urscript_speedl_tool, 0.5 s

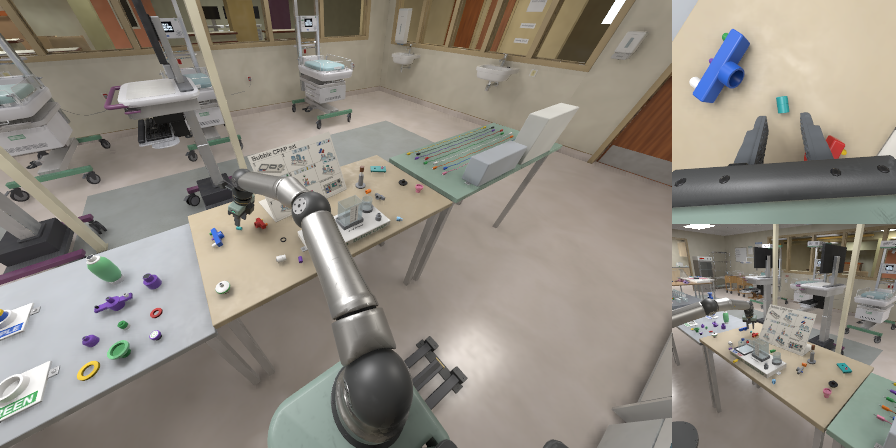R -402 644 691, -35 94 7, 28 3 96, 34. Base. Camera 705, 0 69 72, 100 0 0

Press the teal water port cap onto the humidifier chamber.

speedl(in_tool([0.014, -0.004, 0.019, -0.03, 0.05, -0.08]), a=5)
rq_move(175)
set_base([0.000, 0.000, 0.000])
